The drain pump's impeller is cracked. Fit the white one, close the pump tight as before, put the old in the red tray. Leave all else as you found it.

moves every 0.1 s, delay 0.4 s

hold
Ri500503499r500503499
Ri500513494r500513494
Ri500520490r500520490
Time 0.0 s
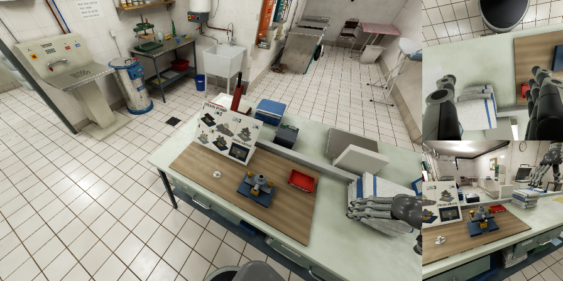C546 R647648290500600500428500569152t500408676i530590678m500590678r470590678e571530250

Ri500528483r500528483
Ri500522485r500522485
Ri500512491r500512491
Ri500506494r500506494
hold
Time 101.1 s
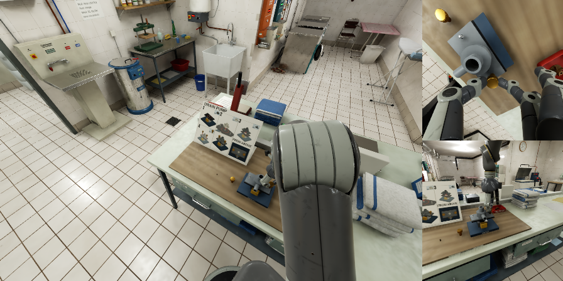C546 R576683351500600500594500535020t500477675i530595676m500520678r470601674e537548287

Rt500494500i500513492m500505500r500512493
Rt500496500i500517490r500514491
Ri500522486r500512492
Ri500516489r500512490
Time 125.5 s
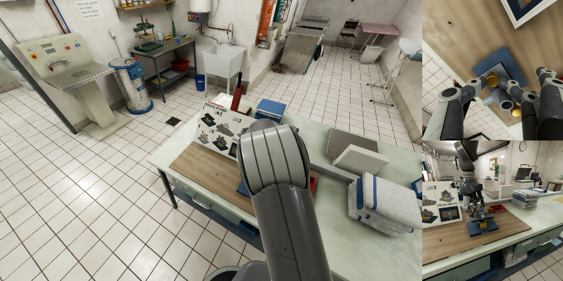C546 R553683365500600500594500535021t500476675i530599675m500520677r470598674e525555291

Rt500477499i500514491m500521500r500518489
Rt500480500i500515490m500520501r500517489
Rt500488500i500513490m500513500r500513491
Rt500496500i500510492m500506500r500508494
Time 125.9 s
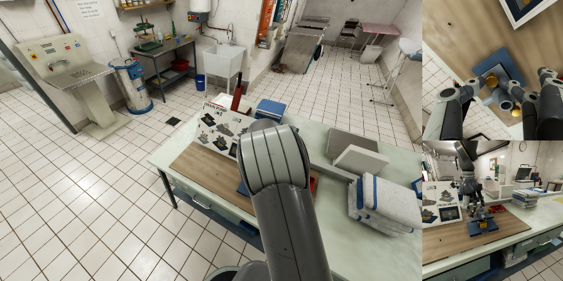C546 R553683365500600500594500535027t500472676i530601674m500523677r470601673e525555291

Ri500507494r500505496
R500498500i500504496
R500491500i500502498
R500483499
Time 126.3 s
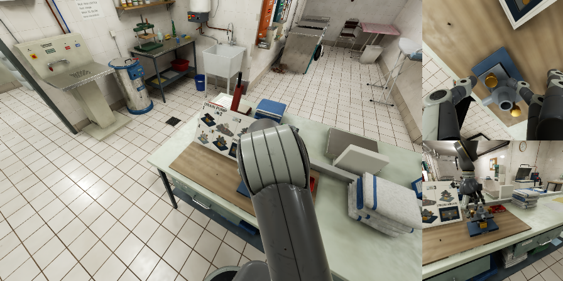C546 R553683365500600500594500535068t500452676i530619662m500544678r470621660e525555291

R500474498499495500500
R498468497499490500500e501487486
R496466495500486500500
R494468490500483500500
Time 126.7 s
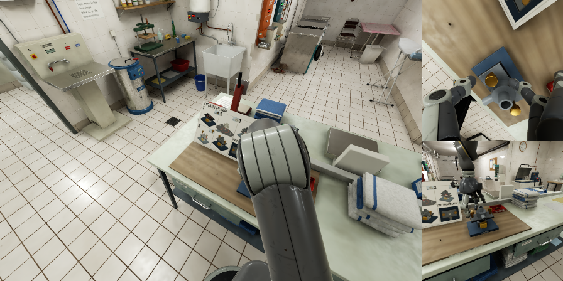C546 R553681365500600500594500535070t500452676i530624658m500545678r470624657e525554290

R492471485499481500500
R490473482499481500500
R487477480499481500500
R486480478499481500500
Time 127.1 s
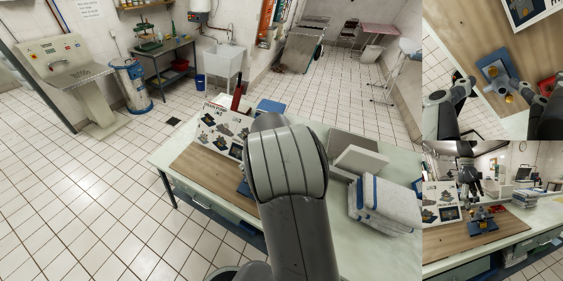C546 R552669364500600500588500547070t500452676i530624657m500545678r470624657e526548284

R488485481499482500500
R492489486500483500500
R496495493499490500500
R499499498499497500500
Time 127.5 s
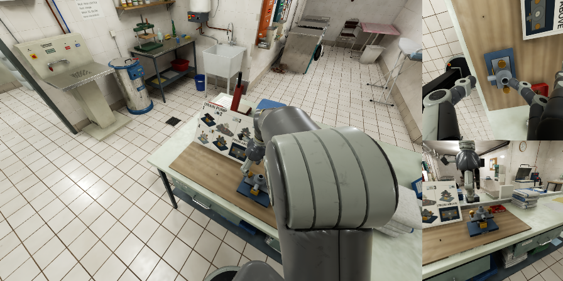C546 R548657357500600500571500570070t500452676i530624657m500545678r470624657e530539272

hold
hold
hold
hold
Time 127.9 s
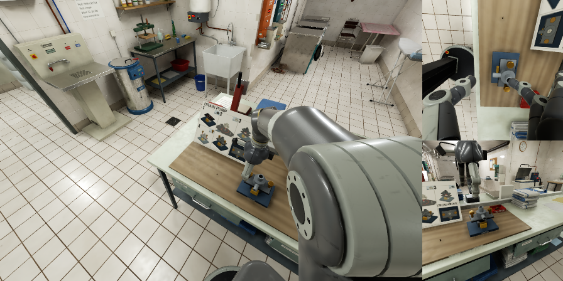C546 R544652351500600500553500585070t500452676i530624657m500545678r470624657e532534265

hold
hold
hold
hold
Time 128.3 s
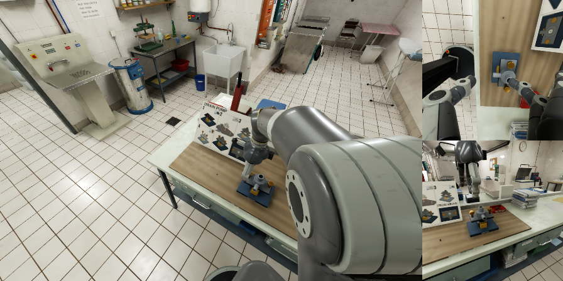C546 R544652351500600500553500585070t500452676i530624657m500545678r470624657e532535265

hold
hold
hold
hold
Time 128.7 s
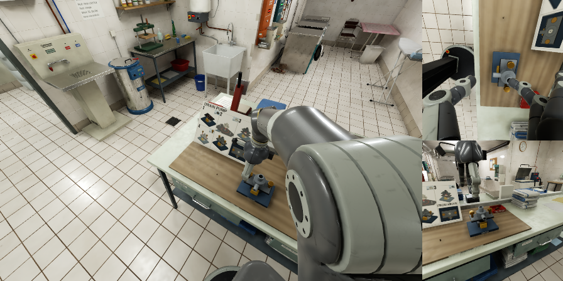C546 R544652351500600500553500585070t500452676i530624657m500545678r470624657e532535265

hold
hold
hold
hold
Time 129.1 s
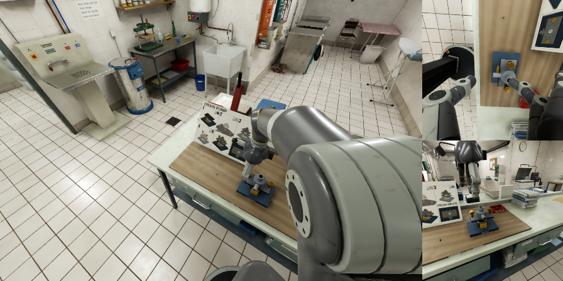C546 R544652351500600500553500585070t500452676i530624657m500545678r470624657e532535265

done
